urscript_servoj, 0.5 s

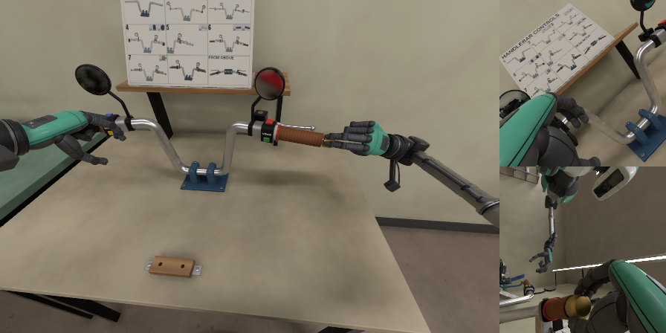R joints 60 47 -52 61 -10 90 32, 553 -184 257, 39 91 -13, -68 38 62, 27, tips 15 24 124, 24 66 125, 6 66 125, -10 42 57, -22 41 51. L joints 72 109 -67 126 99 -20 -3, 476 351 277, 44 -16 -88, -83 30 -47, 51, tips 15 -14 125, 24 -79 126, 6 -80 125, -10 -40 66, -21 -40 60. Torso joints 246. Base. Head 3 34. Camera 143 4 525, 75 4 -66, 5 -100 -1
servoj([1.0476, 0.8139, -0.9123, 1.0648, -0.1729, 1.5733, 0.5632]) # right
rq_move(183) # right
set_thumb([0.015, 0.024, 0.124]) # right
set_index([0.024, 0.066, 0.125]) # right
set_middle([0.006, 0.066, 0.125]) # right
set_ring([-0.010, 0.042, 0.057]) # right
set_little([-0.022, 0.041, 0.051]) # right
servoj([1.2649, 1.9011, -1.1635, 2.2072, 1.7290, -0.3517, -0.0541]) # left
rq_move(121) # left
set_thumb([0.015, -0.014, 0.125]) # left
set_index([0.024, -0.079, 0.126]) # left
set_middle([0.006, -0.080, 0.125]) # left
set_ring([-0.010, -0.040, 0.066]) # left
set_little([-0.021, -0.040, 0.060]) # left
set_torso([0.246])
set_base([0.000, 0.000, 0.0000])
set_head([0.0504, 0.6015])

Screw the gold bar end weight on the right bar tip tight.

servoj([0.8563, 0.9744, -0.9377, 1.3672, 0.2514, 1.0869, 1.3172]) # right
rq_move(222) # right
set_thumb([0.018, 0.050, 0.116]) # right
set_index([0.022, 0.055, 0.122]) # right
set_middle([0.006, 0.055, 0.121]) # right
set_ring([-0.010, 0.043, 0.056]) # right
set_little([-0.021, 0.042, 0.051]) # right
servoj([1.2663, 1.9034, -1.1666, 2.2076, 1.7350, -0.3499, -0.0606]) # left
set_thumb([0.016, -0.014, 0.125]) # left
set_index([0.024, -0.080, 0.126]) # left
set_middle([0.006, -0.081, 0.125]) # left
set_base([0.000, 0.000, 0.0005])
